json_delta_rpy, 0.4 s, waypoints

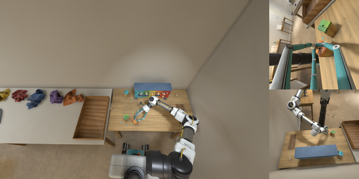R 395 23 925, -53 64 -55, 35 -42 -83, 15, tips 0 -15 199, 11 6 199, -12 6 199. Base. Camera 46 -2 2039, 54 4 -84, 8 -100 0

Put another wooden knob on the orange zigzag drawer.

{"arm": {"position": {"x": -0.9, "y": 0.7, "z": -5.3}, "grip": 0.00, "thumb": {"thumb_x": 0.0, "thumb_y": 6.7, "thumb_z": -2.4}, "index": {"index_x": -1.4, "index_y": -4.3, "index_z": -1.1}, "middle": {"middle_x": 1.4, "middle_y": -4.3, "middle_z": -1.1}}, "base": {"forward": 0.1, "left": -0.2, "turn_left": 0.0}}
